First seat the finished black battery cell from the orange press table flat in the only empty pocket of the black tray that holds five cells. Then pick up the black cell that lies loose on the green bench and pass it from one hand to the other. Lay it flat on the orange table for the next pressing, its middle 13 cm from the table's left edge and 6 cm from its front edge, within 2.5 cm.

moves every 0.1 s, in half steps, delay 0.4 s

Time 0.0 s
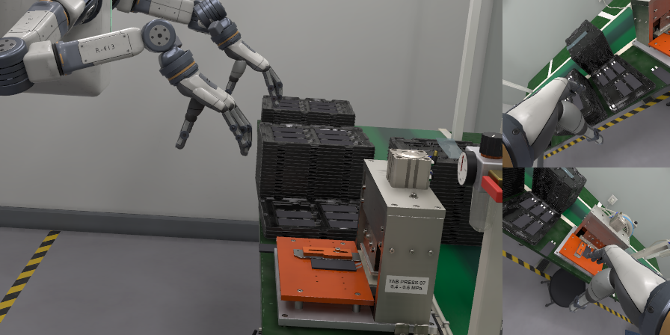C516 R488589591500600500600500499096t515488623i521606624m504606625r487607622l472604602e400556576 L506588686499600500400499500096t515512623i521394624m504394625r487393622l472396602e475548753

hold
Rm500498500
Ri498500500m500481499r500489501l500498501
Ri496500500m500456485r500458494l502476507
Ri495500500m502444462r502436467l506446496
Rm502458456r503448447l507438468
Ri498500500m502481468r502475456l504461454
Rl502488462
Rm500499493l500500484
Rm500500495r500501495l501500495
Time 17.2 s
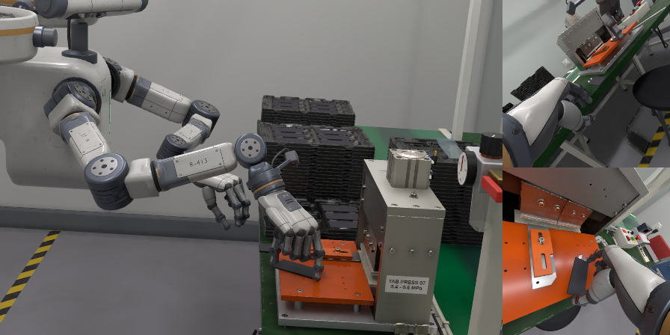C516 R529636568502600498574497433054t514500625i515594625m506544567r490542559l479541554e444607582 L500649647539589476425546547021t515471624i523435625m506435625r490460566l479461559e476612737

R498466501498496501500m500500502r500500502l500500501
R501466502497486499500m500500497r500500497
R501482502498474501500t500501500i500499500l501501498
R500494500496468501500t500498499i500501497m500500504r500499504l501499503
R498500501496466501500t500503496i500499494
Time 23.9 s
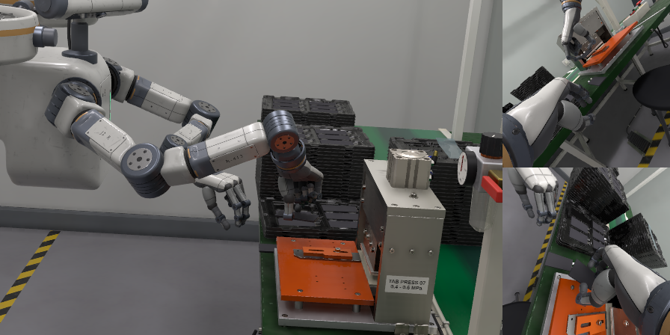C516 R531629614513599494531501595022t517521607i517571608m506545563r490542557l478541552e460604593 L500649647539589476425546547021t515471624i523435625m506435625r490460566l479461559e476612737

R503504604501478504500
R505510597501482502500e526494553
R504518589503486501500
R503526579503490501500t500507498r500501499
R502534571501494502500t500506498
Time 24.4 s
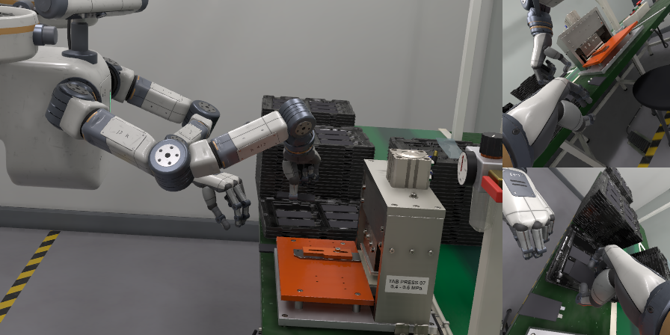C516 R532629647509600498506501600022t517521607i517571608m506545563r490542556l478542551e472605610 L500649647539589476425546547021t515471624i523435625m506435625r490460566l479461559e476612737

R502536565500496500500
R502532550
R500526538
R501514521
R500504506
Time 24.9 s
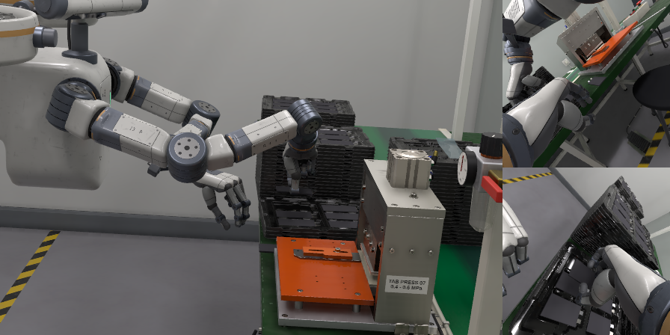C516 R533635668507600500496501600022t517521607i517571608m506545563r490543556l478542551e476605621 L500649647539589476425546547021t515471624i523435625m506435625r490460566l479461559e476612737

R500500500
hold
R499502498
R501512496500498500500
R502522493500496500500
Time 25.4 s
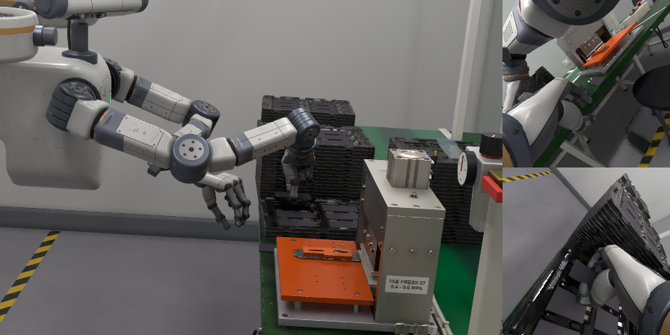C516 R533640677507600500495500600022t517521607i517571608m506545563r490543556l478542551e476607627 L500649647539589476425546547021t515471624i523435625m506435625r490460566l479461559e476612737

R500524494500496500500
R499520496
R499516498
R500512500
R500508500
